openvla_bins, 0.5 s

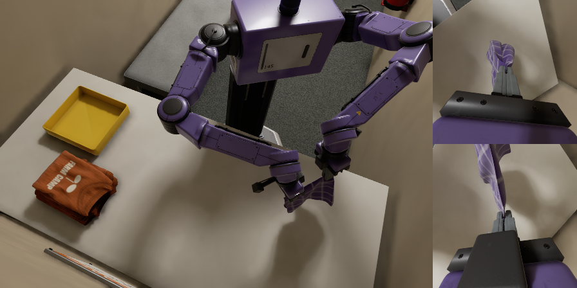R 234 164 925, 28 55 79, 40 68 -62, 6. L 347 94 914, 18 61 78, 41 67 -62, 3. Base. Camera 1093, 2 -49 -87

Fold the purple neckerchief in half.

143 111 141 158 163 113 9 134 109 117 155 155 121 8 128 128 128
